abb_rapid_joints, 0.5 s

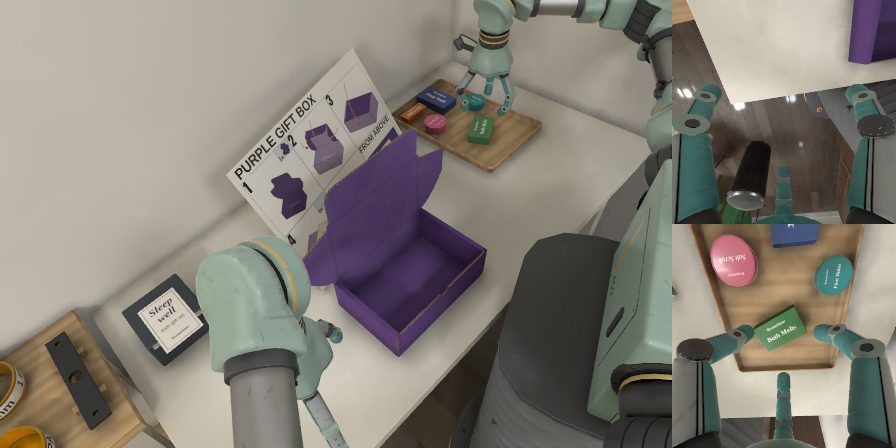R joints 125 78 -121 96 -120 114 -58, 409 -523 93, 0 0 -100, -81 -59 0, 76, tips 0 -46 147, 40 23 147, -40 23 147. L joints 130 53 -105 108 -105 123 -79, 418 285 237, 0 0 -100, 0 -100 0, 142, tips 0 82 147, 71 -41 147, -71 -41 147. Torso joints 262. Base. Camera 225 422 798, 38 -53 -76, -89 -45 -13
T_ROB_R: MoveAbsJ [125.4,78.2,-121.0,95.7,-120.3,113.6,-57.7], vmax, fine, tool0;
T_ROB_R: g_MoveTo 75.8;
T_ROB_R: Set_thumb [0.0,-46.0,146.7];
T_ROB_R: Set_index [39.9,22.6,146.8];
T_ROB_R: Set_middle [-39.9,22.7,146.8];
T_ROB_L: MoveAbsJ [129.9,52.8,-105.4,107.8,-105.0,122.8,-78.7], vmax, fine, tool0;
T_ROB_L: g_MoveTo 142.1;
T_ROB_L: Set_thumb [0.0,82.0,146.6];
T_ROB_L: Set_index [71.1,-41.1,146.5];
T_ROB_L: Set_middle [-71.1,-41.0,146.5];
Set_torso [262.4];
Set_base [0.0,0.0,0.0];

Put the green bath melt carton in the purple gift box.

T_ROB_R: MoveAbsJ [117.7,79.6,-120.7,97.0,-118.1,103.6,-52.5], vmax, fine, tool0;
T_ROB_R: g_MoveTo 71.3;
T_ROB_R: Set_thumb [0.0,-44.1,146.2];
T_ROB_R: Set_index [38.2,21.6,146.3];
T_ROB_R: Set_middle [-38.2,21.6,146.3];
